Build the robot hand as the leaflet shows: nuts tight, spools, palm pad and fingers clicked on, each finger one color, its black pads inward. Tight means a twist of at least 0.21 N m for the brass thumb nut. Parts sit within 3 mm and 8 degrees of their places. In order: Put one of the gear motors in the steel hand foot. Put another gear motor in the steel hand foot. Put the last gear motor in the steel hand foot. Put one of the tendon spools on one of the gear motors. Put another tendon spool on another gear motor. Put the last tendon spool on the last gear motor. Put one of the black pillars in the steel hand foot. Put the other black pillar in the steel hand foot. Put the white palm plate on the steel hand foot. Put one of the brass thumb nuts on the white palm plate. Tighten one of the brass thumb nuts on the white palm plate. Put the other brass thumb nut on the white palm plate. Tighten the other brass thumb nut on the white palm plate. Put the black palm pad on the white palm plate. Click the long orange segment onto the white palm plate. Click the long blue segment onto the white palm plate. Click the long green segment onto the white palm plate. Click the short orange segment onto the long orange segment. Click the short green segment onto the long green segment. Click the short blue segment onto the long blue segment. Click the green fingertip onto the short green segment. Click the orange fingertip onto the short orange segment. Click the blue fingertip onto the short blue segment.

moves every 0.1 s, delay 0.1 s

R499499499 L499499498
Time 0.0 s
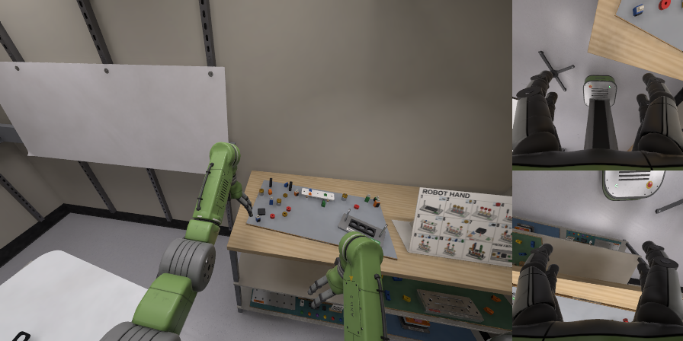C536 R561669315500600500400500491126t518426647i518574647m482574647r482426647e547632244 L474637376500600500600500509126t518574647i518426647m482426647r482574647e461602305 E495535

hold
Re501504502
hold
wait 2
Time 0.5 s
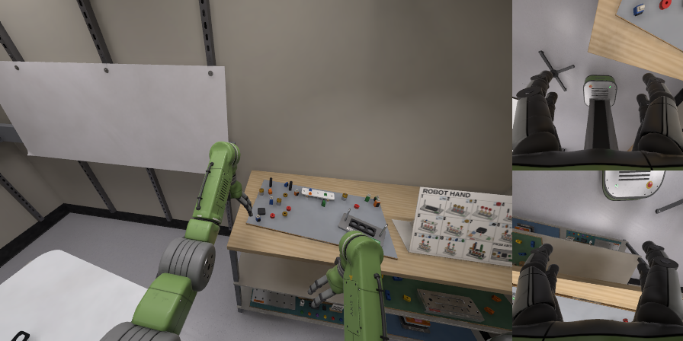C536 R561668315500600500400500491126t518426647i518574647m482574647r482426647e547632244 L474636376500600500600500509126t518574647i518426647m482426647r482574647e461601305 E495535

hold
hold
B503496506
B510488516
R501500500 B519479529
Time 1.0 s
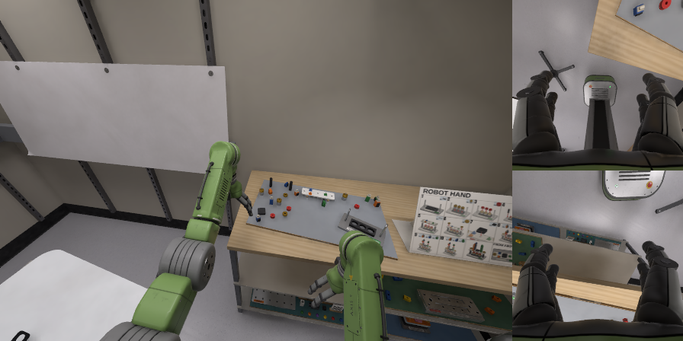C536 R562668316500600500400500491126t518426647i518574647m482574647r482426647e548632247 L474636376500600500600500509126t518574647i518426647m482426647r482574647e462601306 E495535

L503501503 B527472541
B533465551
B539459558
B543455565
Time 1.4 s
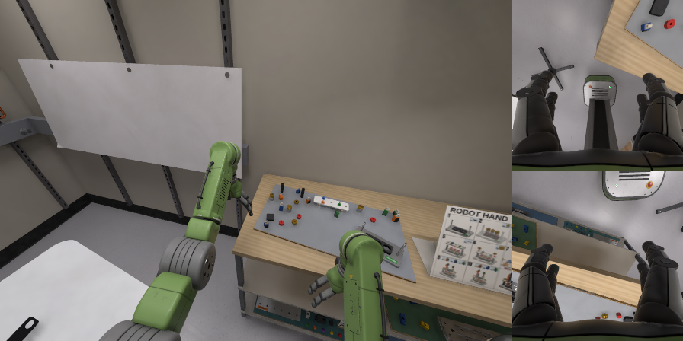C536 R562668316500600500400500491126t518426647i518574647m482574647r482426647e549632249 L474636377500600500600500509126t518574647i518426647m482426647r482574647e462601308 E495535

B545454568
B546453569
B545454568
B542456565
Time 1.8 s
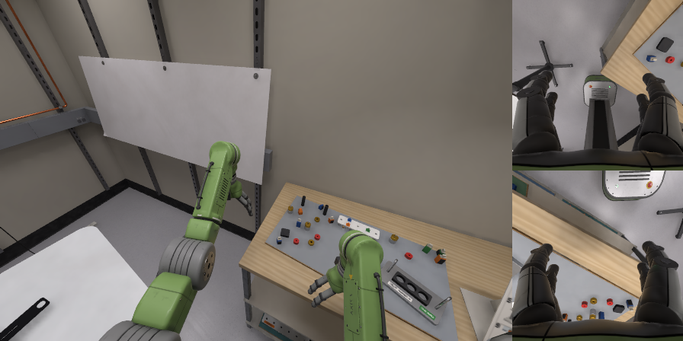C536 R561668316500600500400500491126t518426647i518574647m482574647r482426647e548632249 L474636376500600500600500509126t518574647i518426647m482426647r482574647e460601307 E495535

B538461558
B532466549
B525473539
B517481527
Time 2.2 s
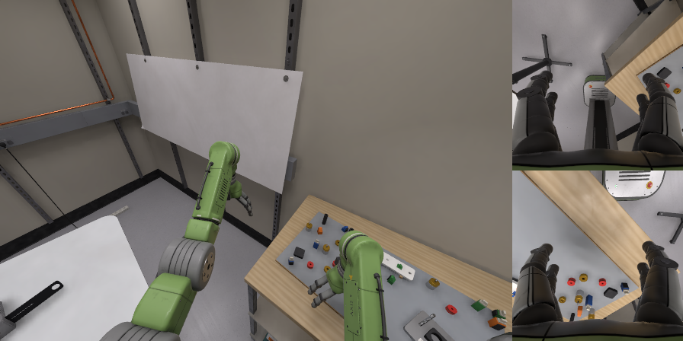C536 R561668315500600499400500491126t518426647i518574647m482574647r482426647e546632245 L473637375500600500600500509126t518574647i518426647m482426647r482574647e460601304 E495535

B509490515
hold
hold
hold
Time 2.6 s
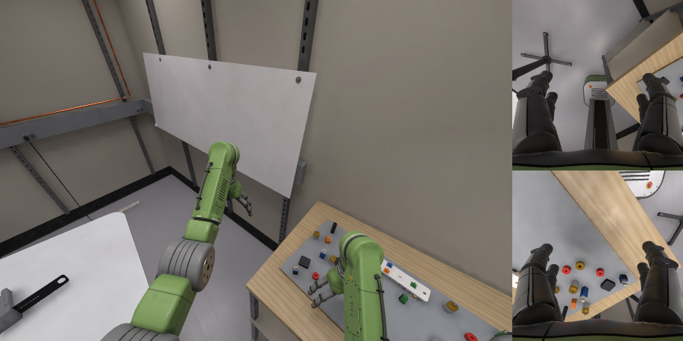C536 R561668315500600500400500491126t518426647i518574647m482574647r482426647e546632243 L473637375500600500600500509126t518574647i518426647m482426647r482574647e460601303 E495535

hold
hold
hold
hold
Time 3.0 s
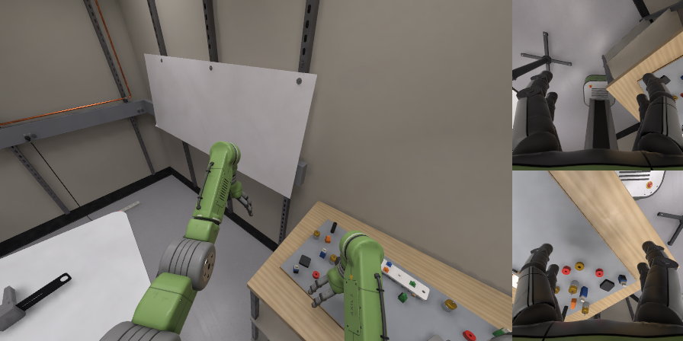C536 R562668316500600500400500491126t518426647i518574647m482574647r482426647e547632245 L474637376500600500600500509126t518574647i518426647m482426647r482574647e461601305 E495535

hold
hold
E498501
E483507
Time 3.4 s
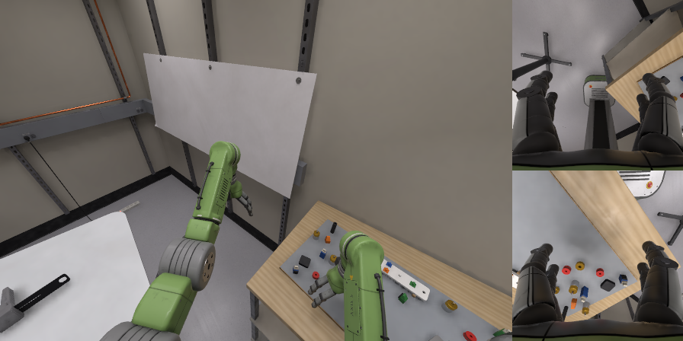C536 R561668315500600500400500491126t518426647i518574647m482574647r482426647e547632244 L474636376500600500600500509126t518574647i518426647m482426647r482574647e461601305 E495535

E455517
E420530
E390542
E372549
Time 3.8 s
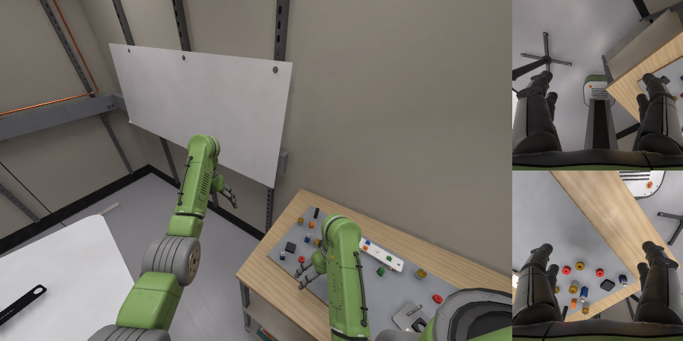C540 R542666327500600500404500471126t518426647i518574647m482574647r482426647e542630255 L443635368500600500596500529126t518574647i518426647m482426647r482574647e446599296 E483540

E368550
E380546
E407536
E443522
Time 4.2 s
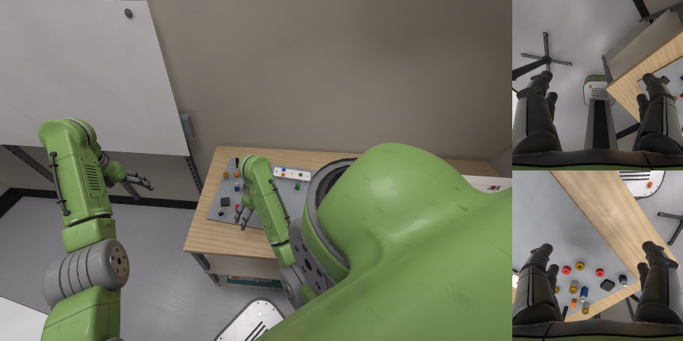C551 R490662339500600500429500429126t518426647i518574647m482574647r482426647e525626275 L384631329500600500571500571126t518574647i518426647m482426647r482574647e420596266 E455551

hold
hold
hold
hold
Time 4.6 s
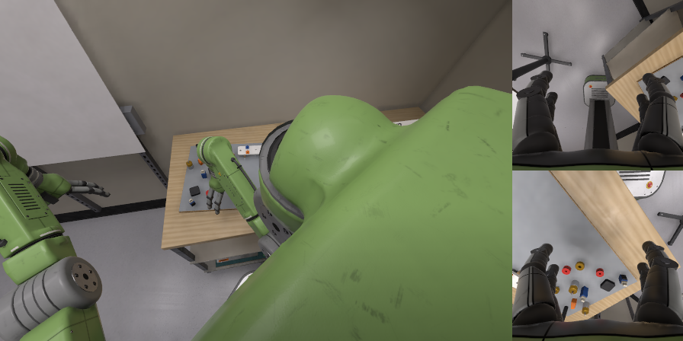C555 R469661336500600500444500417126t518426647i518574647m482574647r482426647e515625280 L367630306500600500556500583126t518574647i518426647m482426647r482574647e415594251 E444555

hold
hold
R505500509500499500500t500503500i500498500m500498500r500502500 L500500494500499500500
R511500522500497500500t500508500i500492500m500492500r500508500 L499501489500498500500
R521499540500495500500t500512500i500488500m500488500r500512500 L497503480500496500500
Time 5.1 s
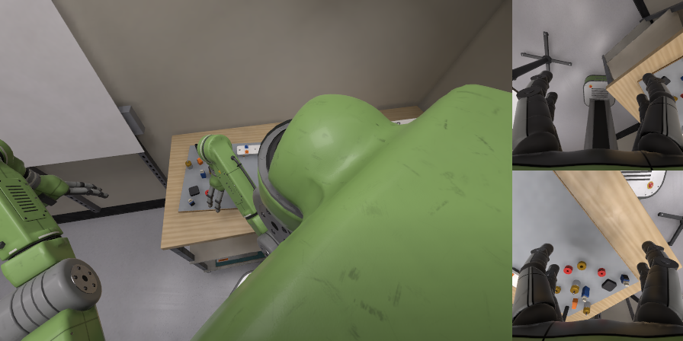C555 R471661341500600499446499416124t518430647i518570647m482570647r482430647e514625282 L367630304500600500554500584126t518574647i518426647m482426647r482574647e415595250 E444555

R529499555501493500500t500510500i500489500m500489500r500511500 L496504471500494500500
R534500561501492500500t500507500i500489500m500489500r500510500 L494506462500492500500
R536499561501491500500t500505500i500489500m500489500r500511500 L493507455500491500500
R538499559501491500500t500505500i500489500m500489500r500511500 L492508449500490499500
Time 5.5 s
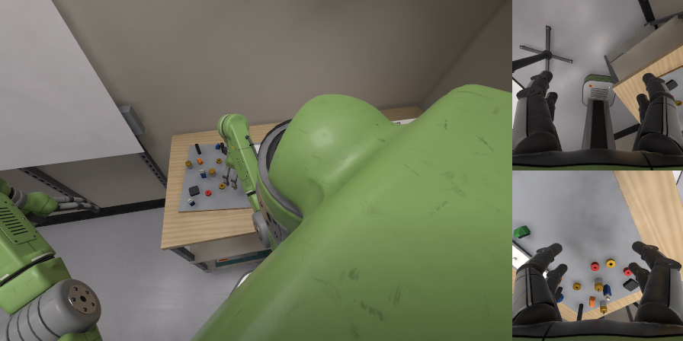C555 R484661366499600498456498410097t518442647i518555647m482555647r482444647e510622297 L364632289499600501545500589126t518574647i518426647m482426647r482574647e417598239 E444555

R538499557502491500500t500506500i500489500m500489500r500511500 L491509444499489499500
R538499553502491499500t500507500i500496500m500496500r500509500 L490510441499488499500
R539498550502491499500t500508500i500496500m500496500r500504500 L489510440499487500500
R539498547502491500500t500509500i500496500m500496500r500503500 L489510440499487500500
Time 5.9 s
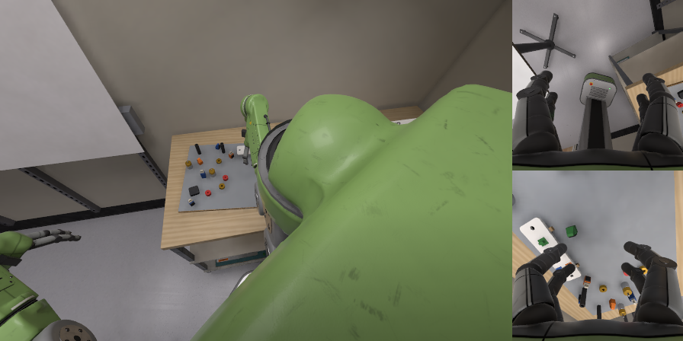C555 R500662389500600498469498405080t518450647i518547647m482547647r482456647e511618316 L360636265499600501529499596126t518574647i518426647m482426647r482574647e420602225 E444555

R539499545502491500500t500501500i500493500m500493500r500506500 L489510442499488499500
R540499541502491499500t500512499i500476496m500476496r500525496 L490510447499489499500
R540499538502491499500t500501500i500500499m500500499r500500499 L491509452499490500500
R539499533502492500500t500504500i500501500m500501500r500499500 L493507459499491500500
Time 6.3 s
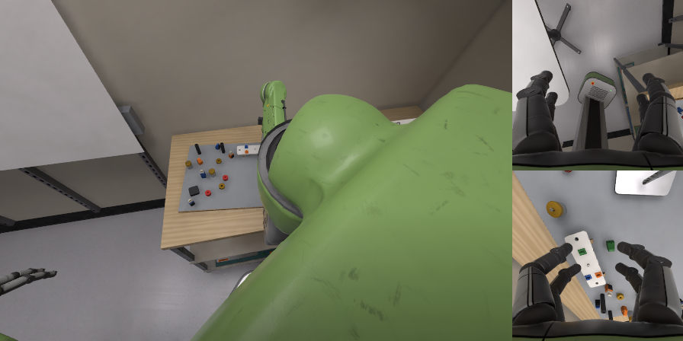C555 R517662408500600498482498402055t518460647i518531645m482531645r482470645e517611332 L356641243500600501512499599126t518574647i518426647m482426647r482574647e422606214 E444555

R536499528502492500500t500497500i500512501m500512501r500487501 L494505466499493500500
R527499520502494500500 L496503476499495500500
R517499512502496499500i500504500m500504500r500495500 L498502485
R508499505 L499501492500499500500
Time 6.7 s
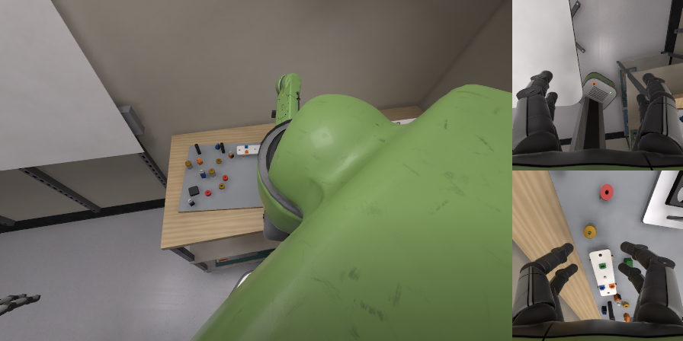C555 R529662417499600499491499400069t518457647i518542646m482542646r482458646e522606341 L354642232500600500505500600126t518574647i518426647m482426647r482574647e422607210 E444555

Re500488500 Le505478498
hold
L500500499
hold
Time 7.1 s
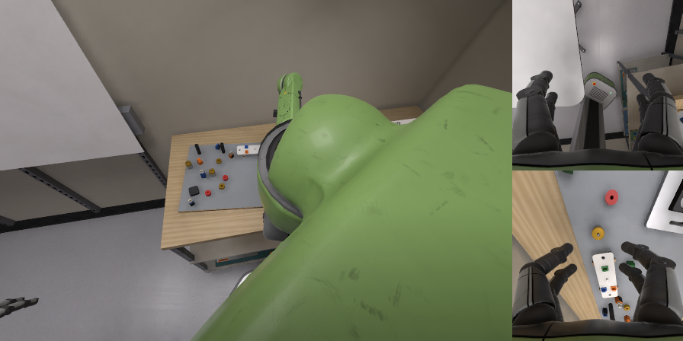C555 R530662418500600500491500400069t518457647i518542646m482542646r482457646e522603341 L354642232500600500504500600126t518574647i518426647m482426647r482574647e422607210 E444555

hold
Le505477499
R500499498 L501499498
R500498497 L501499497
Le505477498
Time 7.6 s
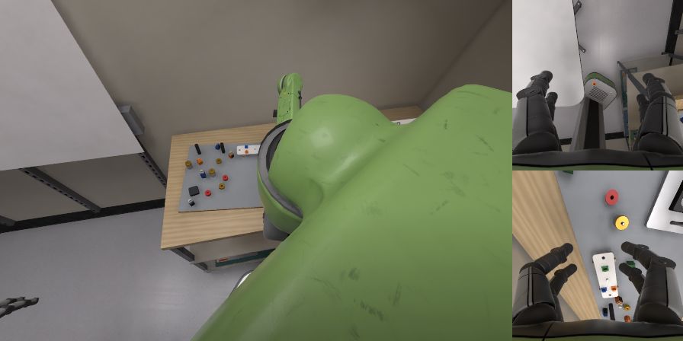C555 R530662418500600500491500400069t518457647i518542646m482542646r482457646e522603340 L354642232500600500504500600126t518574647i518426647m482426647r482574647e422607209 E444555

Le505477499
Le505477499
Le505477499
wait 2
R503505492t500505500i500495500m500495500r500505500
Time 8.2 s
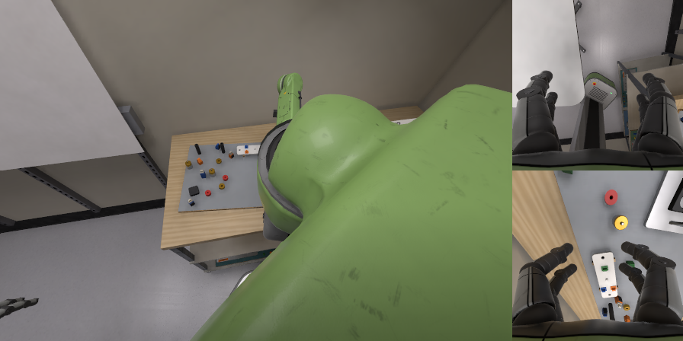C555 R530662418500600500491500400069t518457647i518542646m482542646r482457646e522603340 L354642232500600500504500600126t518574647i518426647m482426647r482574647e422607209 E444555

R505511485
R508513477t500505500i500495500m500495500r500505500
R510513471t500504500i500495500m500495500r500505500
R510513474t500512498i500482497m500482497r500518497
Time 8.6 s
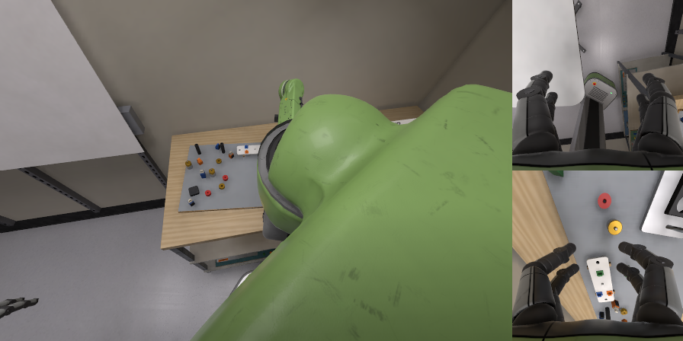C555 R532666411500600500491500400059t518462647i518538646m482538646r482462646e523609332 L354642231500600500504500600126t518574647i518426647m482426647r482574647e422607209 E444555

R507512482t500503500i500496500m500496500r500504500
R503508491t500497501i500504501m500504501r500496501
R501503497t500494500
Rt500497500
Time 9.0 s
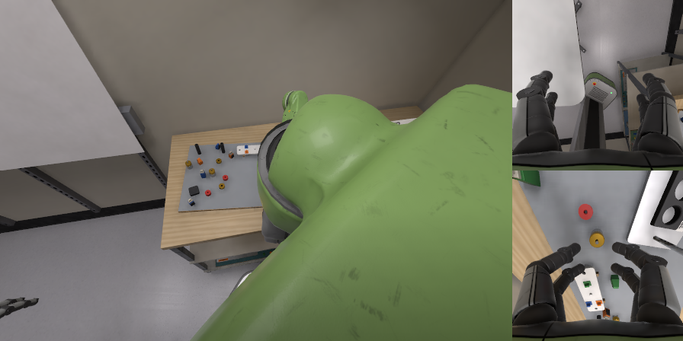C555 R534671405500600501491501400052t518465647i518533647m482533647r482467647e523613328 L354642232500600500504500600126t518574647i518426647m482426647r482574647e422607210 E444555

hold
R500500498t500503500i500497500m500497500r500503500
R500510498t500509500i500491500m500491500r500509500
R500521499500500501500t500512500i500488500m500488500r500512500
